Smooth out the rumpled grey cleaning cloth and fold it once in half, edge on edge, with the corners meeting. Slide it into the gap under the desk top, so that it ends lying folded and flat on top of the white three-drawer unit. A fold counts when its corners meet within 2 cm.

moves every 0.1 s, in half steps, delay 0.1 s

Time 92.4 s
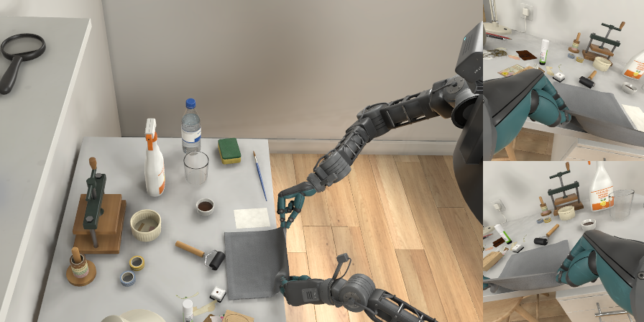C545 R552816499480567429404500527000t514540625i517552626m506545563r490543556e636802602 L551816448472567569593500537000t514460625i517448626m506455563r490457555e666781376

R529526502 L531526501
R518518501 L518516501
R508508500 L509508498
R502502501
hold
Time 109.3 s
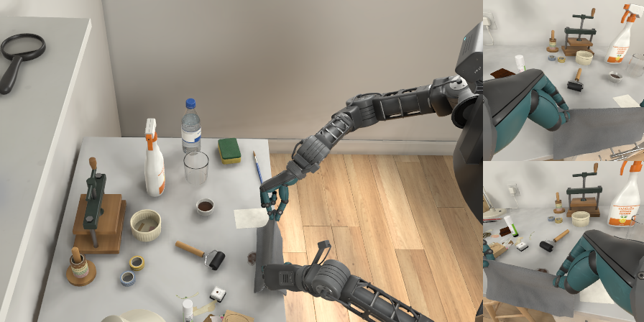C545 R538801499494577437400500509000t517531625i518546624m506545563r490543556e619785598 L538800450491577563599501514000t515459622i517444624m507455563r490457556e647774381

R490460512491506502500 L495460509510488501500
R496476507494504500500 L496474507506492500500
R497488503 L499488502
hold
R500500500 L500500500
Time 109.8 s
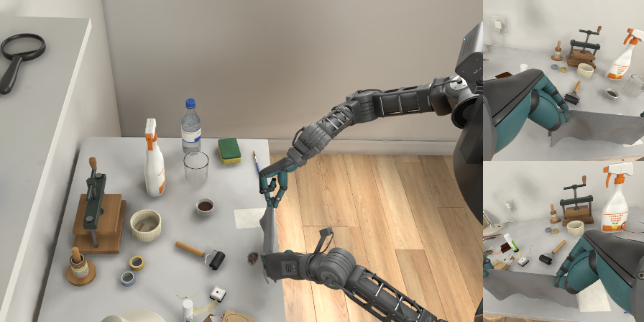C545 R536793501491573433401500514000t517531625i518546624m506545563r490543556e618783599 L537793452486573567598500521000t514459622i517444624m507455563r490457556e647773381

hold
hold
hold
hold
hold
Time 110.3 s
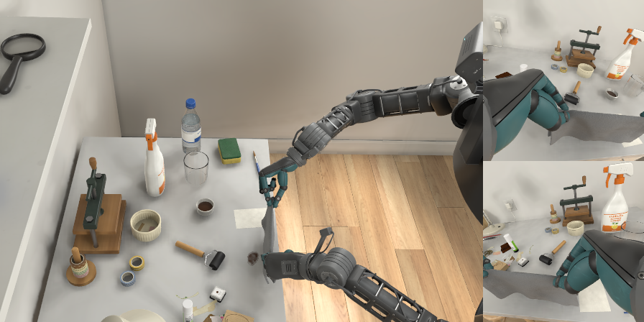C545 R536793501491573433401500514000t517531625i518546624m506545563r490543556e618783599 L537793452486573567598500521000t514459622i517444624m507455563r490457556e647773381

hold
hold
hold
hold
hold
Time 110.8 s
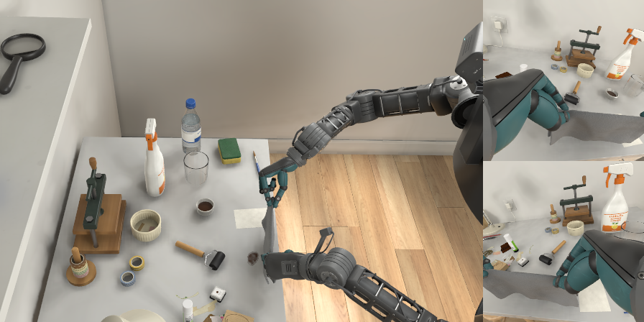C545 R536793501491573433401500514000t517531625i518546624m506545563r490543556e618783599 L537793452486573567598500521000t514459622i517444624m507455563r490457556e647773381

hold
hold
R509502505498504501500 L509502505502496501500
R521502513493508502500 L521504513506492502500
R538506526491512502500 L539508522510488503500
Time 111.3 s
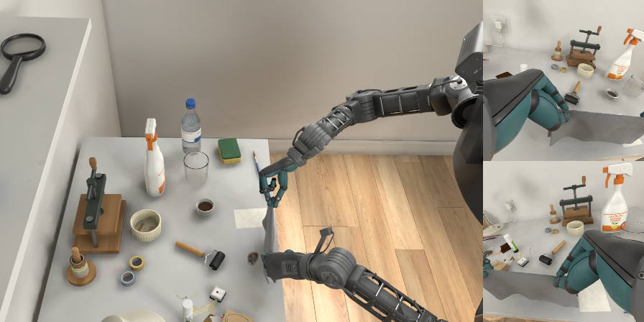C545 R537793502489572432401500516000t517531625i518546624m506545563r490543556e620785601 L538793453484572567597500523000t514459622i517444624m507455563r490457556e648774380

R550510534487516502500 L552512530512484503500
R558520542484520504500 L560518538515480505500
R561528547482522505500 L562526543519478506500
R555540548482520505500 L556540544519480508500
R543552546482518505500e580532540 L543552544519482508500
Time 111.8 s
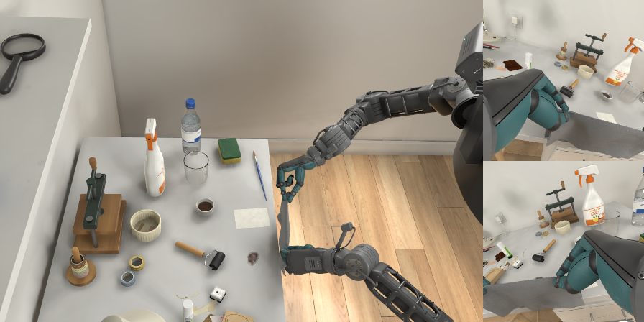C545 R551798512475562426405499532000t517531625i518546624m506545563r490543556e637795613 L552797463470562572592500538000t514459622i517444624m507455563r490457556e659782379

R529566544481516507500e580530534 L529564542517484507500
R522574544481514507500 L521574542516486509500
R519580543483512508500 L519580541516488509500
R515580542483512508500 L518582539516488509500e548580564
R509582540483510509500 L510582536516488511500e551578574
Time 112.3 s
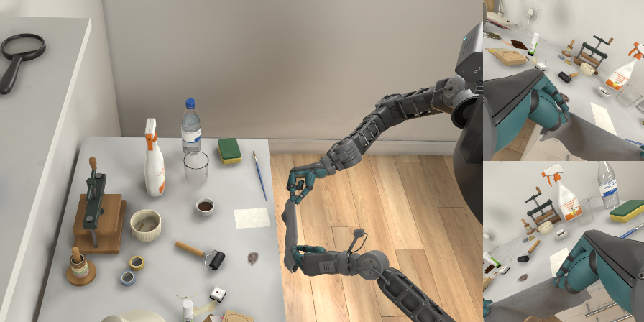C545 R557816523461548421410500544000t517531625i518546624m506545563r490543556e659804618 L559816475456548576587500550000t514459622i517444624m507455563r490457556e670802392

R505582539483510509500 L504582537517488511500i506531483e555576587
R501584540483510509500 L502584536517490511500
R495584538480510511500 L498584535517492511500
R490582535482508511500 L493582531516492511500
R485578531485508510500 L486576527514492510500i507532482
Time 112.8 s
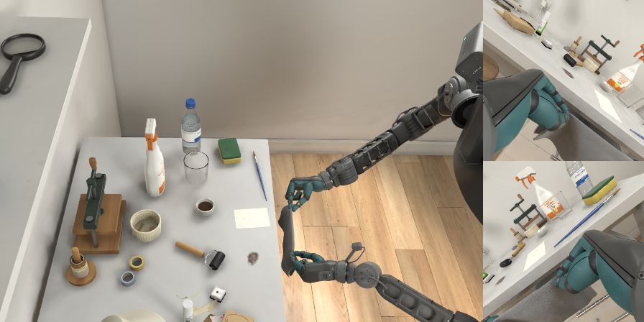C545 R558838533451531418414500551000t517531625i518546624m506545563r490543556e679816606 L559837485446531578582500557000t513459622i516444625m507455563r490457556e684820419

R469566526488506507500 L471566521512492510500
R455552518491506503500 L454552515508494507500
R435532510495504503500 L437534508t506471485
R425520501 L425518501502498501500
R424510496 L423510494
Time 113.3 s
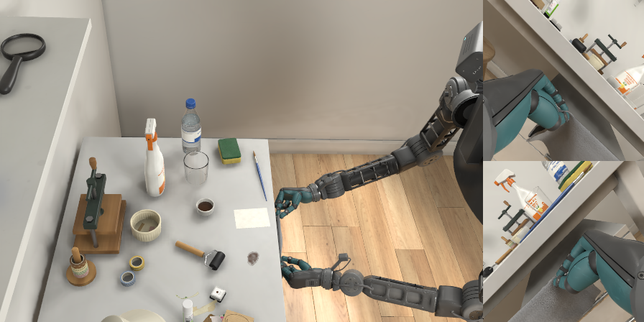C545 R547852538447521418416500554000t517531625i518546624m506545563r490543556e674822588 L548851490441521578580500560000t513459622i516444625m507455563r490457556e679824444

R430508498 L428506495
R438506498500500500500 L438506498
R444504498 L443504496
R446502499 L445502496
R446502499 L447502497
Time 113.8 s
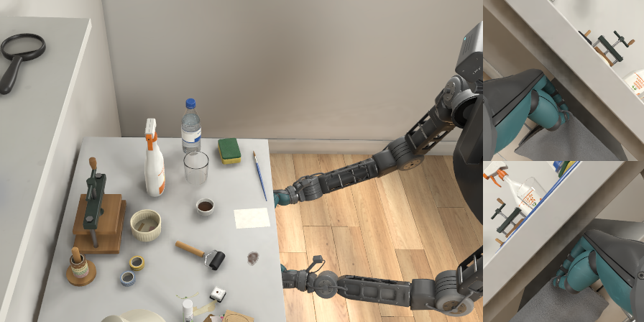C545 R529854537447520418416500554000t517531625i518546624m506545563r490543556e657819582 L531853489441520578580500560000t513459622i516444625m507455563r490457556e662821448

R452502498 L452502498
R461502499e462488474 L460502501500500500500
R473504500 L473502498
R482502497 L484502499
R492500500 L492502498
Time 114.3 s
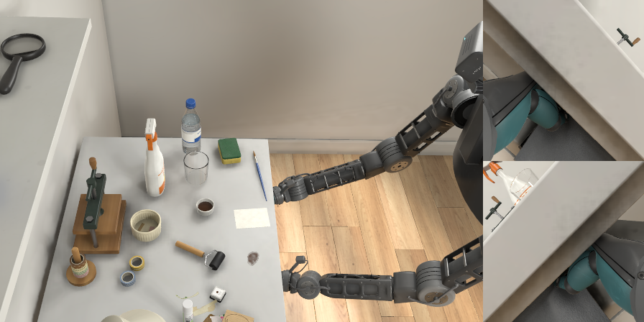C545 R518854537447520418416500554000t517531625i518546624m506545563r490543556e648816577 L520854488441520578580500560000t513459622i516444625m507455563r490457556e651816452

hold
hold
L500500500
hold
Ri507468479
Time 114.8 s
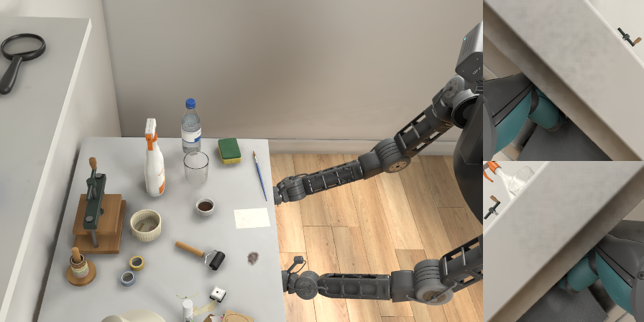C545 R518854537447521418416500554000t517531625i518546624m506545563r490543556e647816576 L519854488441521578580500560000t513459622i516444625m507455563r490457556e651816452

Rt502529488i504479488m500500502r500499502 Lt505481492i505522489m500500502r500501501
R500500500t499506497i499506500m500500506r500498506 Lt503504500i501500498m500503504r500502506
Rt499488500i498528502m500501508r500499507 Lt502522503i499482501m499501509r500501507
Rt498484500i497531501m500500506r500500507 Lt502526503i499478501m500500506r500500507
Rt499483501i498527500r500499505 Lt501522501i499480501m500500504r500501505
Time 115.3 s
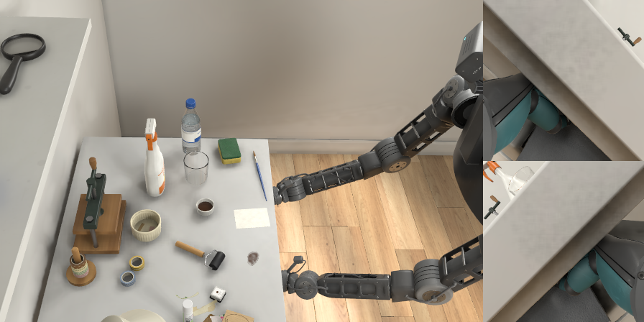C545 R518854537447521418416500555018t515523624i516568626m506545571r490541563e647816576 L519854488441521578580500561018t515476625i515429625m506457571r490458563e651816452

Rt499492500i499510499m500500502 Lt500509500i500492500m500500502
Rt500498500i500502500m500499503 Lt500502500i500499500m500500503
hold
hold
Ri500499500
hold
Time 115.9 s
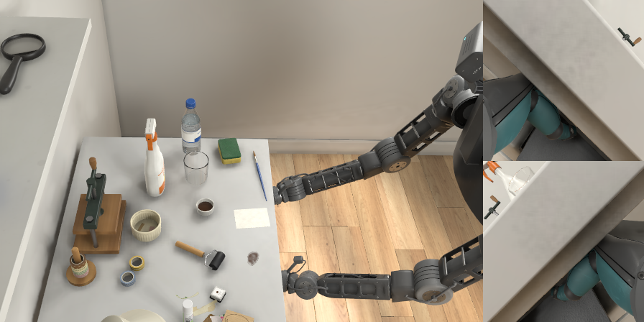C545 R518854537447521418416500555030t515515625i515578625m506543574r490540566e647816576 L519854488441521578580500561030t515485625i515422625m507457574r490460566e651816452

hold
R506496502 L505496497
R512490501 L513490500
R522488496 L523486507
R531486488 L528484517
R533486472 L531488530
R533488458 L531490543t500499500
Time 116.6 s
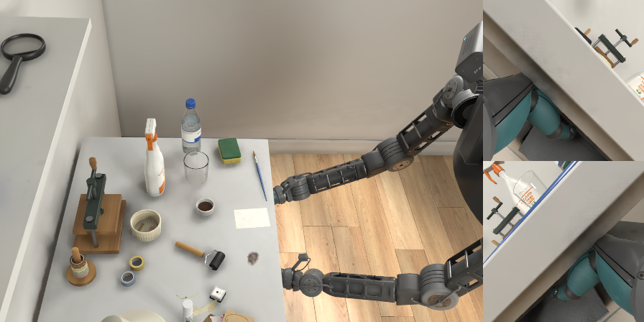C545 R523852535447520418416500554030t515515625i515578625m506543574r490540566e654819580 L524851490441521578580500561030t515485625i515422625m507457574r490460566e658819450

R531490451 L527494550
R529494452 L524498547
R518502461 L518506537
R510512474 L510514524e507498525
R502522486 L502524513
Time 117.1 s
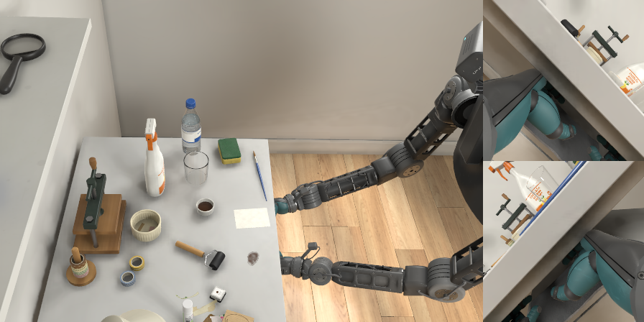C545 R530852525447519417416501554030t515515625i515578625m506543574r490540566e660821573 L531852501441520578580500560029t515484625i515422625m507457574r490460566e663820458

R497528495 L496526505
R490520499 L491522502
R484514499 L484514499
R475506499 L477508500
R473504498 L475506501
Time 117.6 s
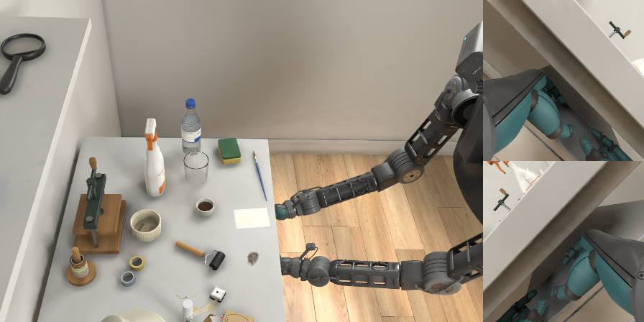C545 R528857524447520418416500554030t515515625i515578625m506543574r490540566e656820568 L529856502441520578580501560029t515484625i515422625m507457574r490460566e658818462

R473502500 L473506500e464488494
R473502498 L473506498e462486489
R471502498 L474506496
R474502496500500500500 L476506497
R481502501 L482506499
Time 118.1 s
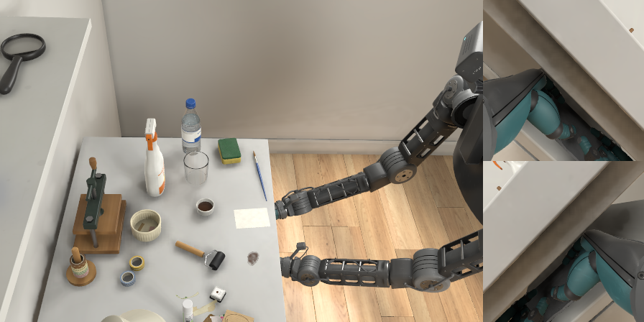C545 R520857523447521418416500554030t515515625i515578625m506543574r490540566e648817565 L521856502441521578580501561029t515484625i515422625m507457574r490460566e649814461

R490502499 L489506501r501499501
R496502499 L496506501
Rr500501501
hold
R502502501
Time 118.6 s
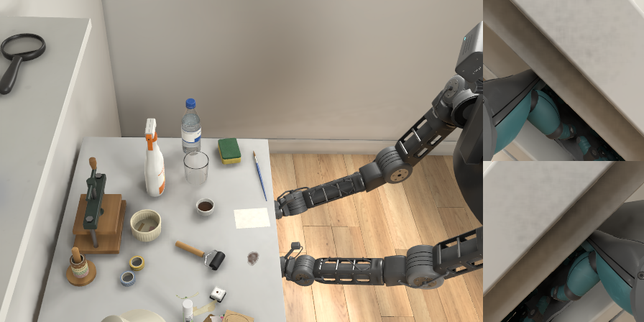C545 R518857523447521418416500554030t515515625i515578625m506543574r490541566e646816564 L518856502441521578579501561029t515484625i515422625m507457574r491460566e646812461

hold
R502496501 L503502497r500500501
R502490501 L505494497
R504480501 L505484497r499500501
R507472504 L507476496e517514478
R522474511r500499500 L521474492
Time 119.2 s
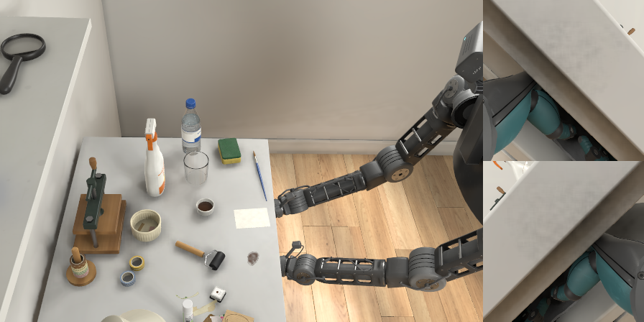C545 R519854524447521418416500555030t515515625i515578625m506543574r490541567e648817568 L519853502441521578579500561029t515484625i515422625m507457574r490460567e649814459

R541480516 L542480485r500500499
R564484523 L564488479
R578486532r500500499 L578490475
R585488538 L586492471
R587490538 L588492470
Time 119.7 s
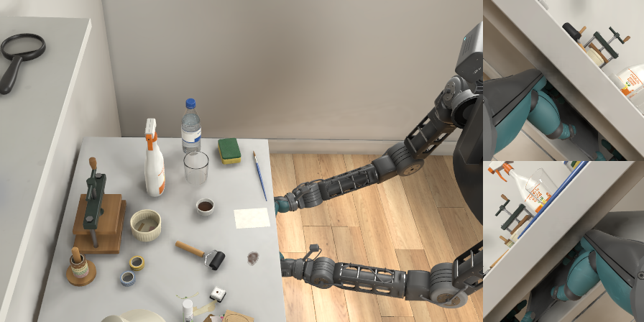C545 R535851530447519417416501554030t515515625i515578625m506543574r490540566e665822581 L536850496441520578580499560029t515484625i515422625m507457574r490460566e669823451

R586498540 L589498466
R584502541 L586502463
R578498548 L580498455
R569496556 L574496449
R562494560 L566494447
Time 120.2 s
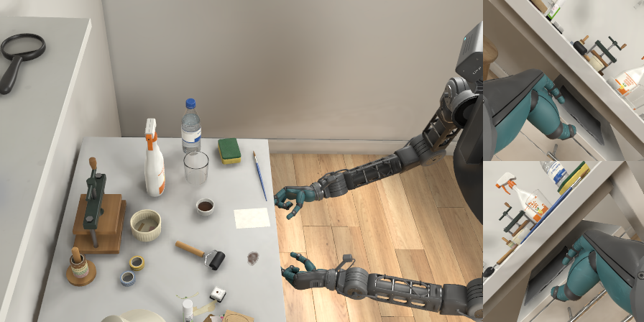C545 R557850542447521418416500554030t515515625i515578625m506543574r490540566e686821594 L559849486441521578580500560029t515484625i515422625m507457574r490460566e692824441

R556492558 L558494446
R543494546 L544494459
R526498531 L529496473
R510498515 L512496487
hold
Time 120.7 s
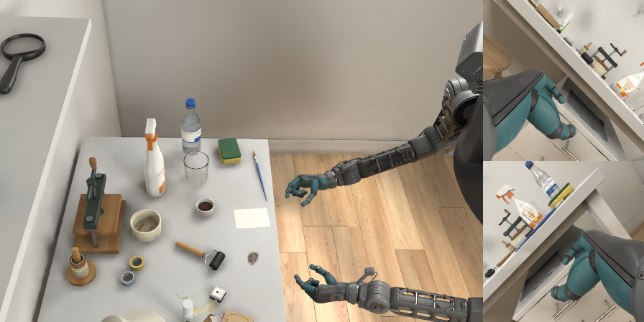C545 R567849553447521418416500554030t515515625i515578625m506543574r490540566e697817601 L569848476441521578580500560029t515484625i515422625m507457574r490460566e703822432

hold
R500500500500502500500
R500500500
hold
hold
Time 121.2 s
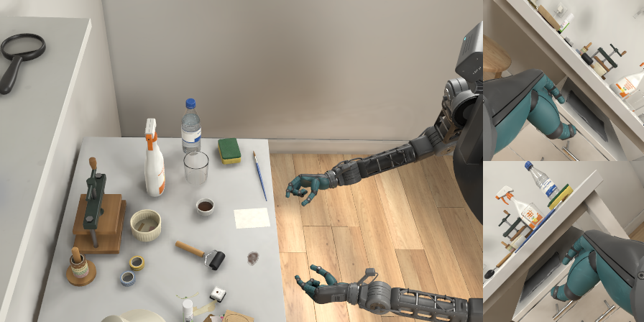C545 R567848553446521418416500555030t515515625i515578625m506543574r490540566e697817600 L569848476441520578580500560029t515484625i515422625m507457574r490460566e703822432

L500500500
hold
hold
hold
hold
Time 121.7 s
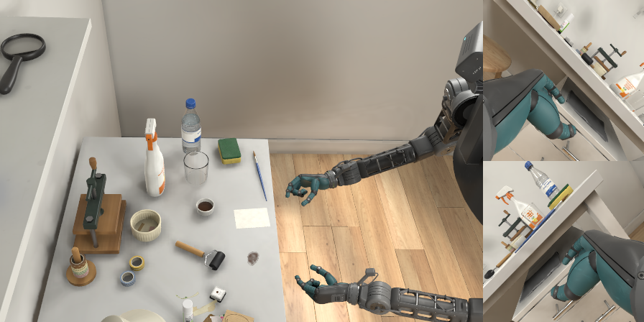C545 R567848553446521418416500555030t515515625i515578625m506543574r490540566e697817600 L569848476441520578580500560029t515484625i515422625m507457574r490460566e703822432

hold
hold
hold
hold
hold
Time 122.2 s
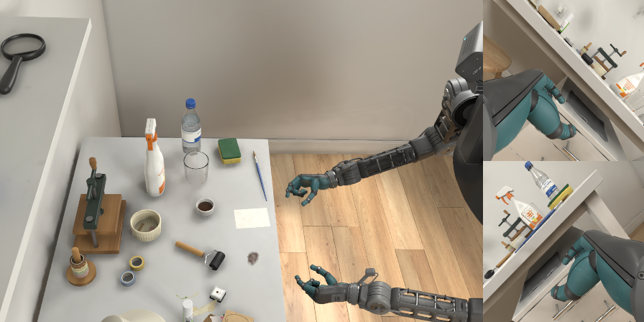C545 R567848553446521418416500555030t515515625i515578625m506543574r490540566e697817600 L569848476441520578580500560029t515484625i515422625m507457574r490460566e703822432

done
